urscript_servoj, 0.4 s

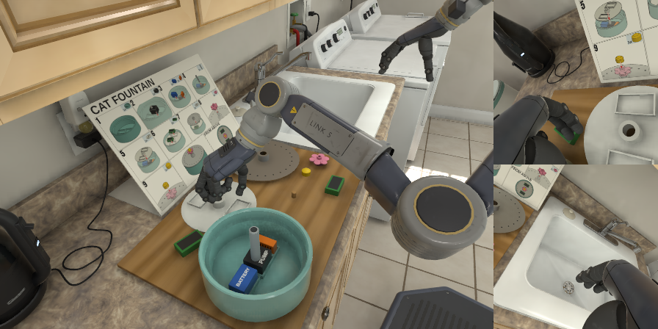R joints 28 108 -77 119 -105 94 -89, 404 -48 1145, 0 0 -100, 100 0 0, 96, tips 15 -12 123, 21 106 124, 4 106 125, -13 107 122, -28 104 102. L joints 59 68 -69 75 31 -83 58, 577 477 1013, 1 1 -100, -62 -78 -1, 44, tips 15 -17 124, 24 -76 125, 7 -76 125, -10 -40 66, -21 -40 59. Torso joints 639. Base. Camera 198 817 1441, 55 -60 -58, -77 -64 -6
servoj([0.4949, 1.8888, -1.3380, 2.0802, -1.8326, 1.6369, -1.5469]) # right
rq_move(0) # right
set_thumb([0.015, -0.012, 0.123]) # right
set_index([0.021, 0.106, 0.124]) # right
set_middle([0.004, 0.106, 0.125]) # right
set_ring([-0.013, 0.107, 0.122]) # right
set_little([-0.028, 0.104, 0.102]) # right
servoj([1.0294, 1.1939, -1.1992, 1.3108, 0.5361, -1.4568, 1.0192]) # left
rq_move(139) # left
set_thumb([0.015, -0.017, 0.124]) # left
set_index([0.024, -0.076, 0.125]) # left
set_middle([0.007, -0.076, 0.125]) # left
set_ring([-0.010, -0.040, 0.066]) # left
set_little([-0.021, -0.040, 0.059]) # left
set_torso([0.639])
set_base([0.000, 0.000, 0.0000])

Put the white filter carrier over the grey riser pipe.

servoj([0.4941, 1.8903, -1.3356, 2.0817, -1.8304, 1.6389, -1.5449]) # right
servoj([0.8033, 1.1891, -1.1895, 1.0377, 0.4662, -1.3820, 1.1256]) # left
set_little([-0.022, -0.040, 0.059]) # left
set_base([0.000, 0.000, -0.0001])
